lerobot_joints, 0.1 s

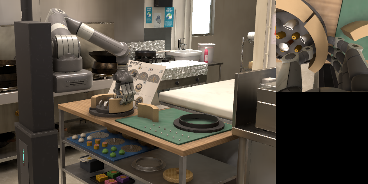R joints -78 70 -69 119 60 72 29, 487 172 95, 1 -3 -100, 11 -99 3, 26, tips 0 -26 175, 30 20 178, 0 24 178, -30 20 178. Torso joints 883. Camera -743 -1750 632, 56 80 -21, 82 -57 1
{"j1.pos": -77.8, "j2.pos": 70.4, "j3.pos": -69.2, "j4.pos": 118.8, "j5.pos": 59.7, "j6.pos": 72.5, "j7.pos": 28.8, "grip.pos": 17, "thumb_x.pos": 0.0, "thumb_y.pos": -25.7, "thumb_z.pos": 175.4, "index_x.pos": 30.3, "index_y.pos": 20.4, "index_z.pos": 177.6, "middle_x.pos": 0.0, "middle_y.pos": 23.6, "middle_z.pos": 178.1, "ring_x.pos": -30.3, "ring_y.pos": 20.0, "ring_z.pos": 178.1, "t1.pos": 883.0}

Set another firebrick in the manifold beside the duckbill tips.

{"j1.pos": -77.8, "j2.pos": 70.3, "j3.pos": -69.1, "j4.pos": 119.0, "j5.pos": 60.0, "j6.pos": 72.4, "j7.pos": 28.7, "grip.pos": 7, "thumb_x.pos": 0.0, "thumb_y.pos": 1.2, "thumb_z.pos": 163.9, "index_x.pos": 30.3, "index_y.pos": 8.1, "index_z.pos": 172.8, "middle_x.pos": 0.0, "middle_y.pos": 7.3, "middle_z.pos": 173.0, "ring_x.pos": -30.3, "ring_y.pos": 5.8, "ring_z.pos": 173.0, "t1.pos": 883.2}
